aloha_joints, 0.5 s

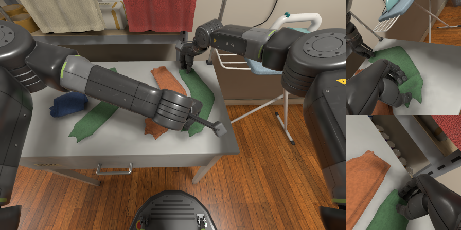R joints 108 12 -115 51 -74 44 -168, 714 -65 836, -5 -2 -100, 90 44 -5, 16, tips 16 30 125, 21 61 125, 4 62 125, -13 56 122, -27 61 109. L joints 111 15 -105 121 53 -69 88, 412 -66 836, 2 -1 -100, -87 49 -2, 28, tips 14 -23 125, 21 -66 126, 4 -66 125, -13 -65 122, -28 -74 110. Torso joints 182. Base. Head 0 46. Camera 155 0 1252, 57 0 -82, 0 -100 0
[1.929, 0.260, -1.829, 2.110, 0.925, -1.197, 1.544, 0.29, 0.014, -0.023, 0.125, 0.021, -0.066, 0.126, 0.004, -0.066, 0.125, -0.013, -0.065, 0.122, -0.028, -0.074, 0.110, 1.888, 0.212, -2.014, 0.890, -1.299, 0.764, -2.940, 0.17, 0.016, 0.030, 0.125, 0.021, 0.061, 0.125, 0.004, 0.062, 0.125, -0.013, 0.056, 0.122, -0.027, 0.061, 0.109, 0.182, 0.000, 0.000, 0.000, -0.001, 0.797]

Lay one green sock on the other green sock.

[1.923, 0.254, -1.831, 2.090, 0.924, -1.188, 1.532, 0.07, 0.015, -0.034, 0.125, 0.021, -0.054, 0.126, 0.004, -0.056, 0.125, -0.013, -0.053, 0.122, -0.028, -0.065, 0.110, 1.900, 0.232, -2.025, 0.933, -1.312, 0.754, -2.913, 0.00, 0.015, 0.040, 0.125, 0.021, 0.050, 0.126, 0.004, 0.053, 0.125, -0.013, 0.047, 0.121, -0.028, 0.052, 0.109, 0.182, 0.000, 0.000, 0.000, -0.001, 0.797]
